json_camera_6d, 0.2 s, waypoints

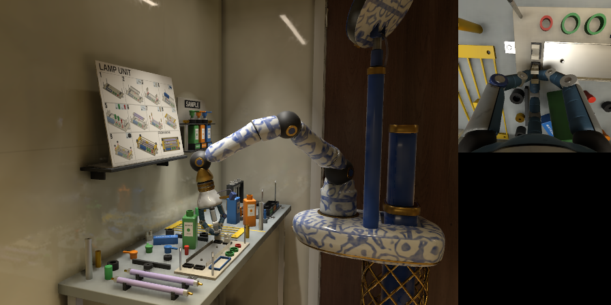R -46 276 1264, 21 98 6, -74 20 -64, 6, tips 0 -11 145, 10 7 145, -8 5 145. Base. Camera 430, 0 -100 -8
{"arm": {"position": [-0.046, 0.276, 1.264], "rotation": [0.636, -0.092, -0.766, -0.743, 0.196, -0.640], "gripper": 0.006, "thumb": [0.000, -0.011, 0.145], "index": [0.010, 0.007, 0.145], "middle": [-0.008, 0.005, 0.145]}, "base": [0.000, 0.000, 0.000]}

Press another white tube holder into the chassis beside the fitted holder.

{"arm": {"position": [-0.046, 0.276, 1.264], "rotation": [0.632, -0.096, -0.769, -0.747, 0.192, -0.637], "gripper": 0.000, "thumb": [0.000, 0.000, 0.139], "index": [-0.007, -0.004, 0.134], "middle": [0.005, -0.001, 0.137]}, "base": [0.000, 0.000, 0.000]}
